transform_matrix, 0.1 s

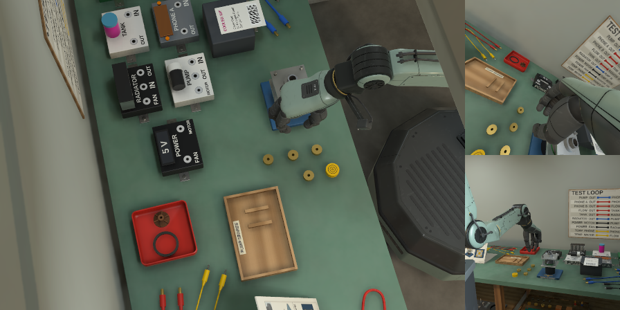R 583 -248 152, -1 0 -100, 85 -52 -1, 28, tips 20 33 148, 31 80 150, 8 81 150, -13 49 79. Base. Camera 1046 186 1591, -20 -29 -94, -84 54 1
matrix: 0.522 0.853 -0.008 0.583 0.853 -0.522 -0.003 -0.248 -0.007 -0.006 -1.000 0.152; gripper: 0.028; thumb: 0.020 0.033 0.148; index: 0.031 0.080 0.150; middle: 0.008 0.081 0.150; ring: -0.013 0.049 0.079
base: 0.000 0.000 0.000

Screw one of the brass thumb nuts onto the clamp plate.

matrix: 0.540 0.842 0.000 0.592 0.842 -0.540 0.002 -0.233 0.002 -0.001 -1.000 0.111; gripper: 0.030; thumb: 0.020 0.032 0.149; ring: -0.013 0.049 0.080
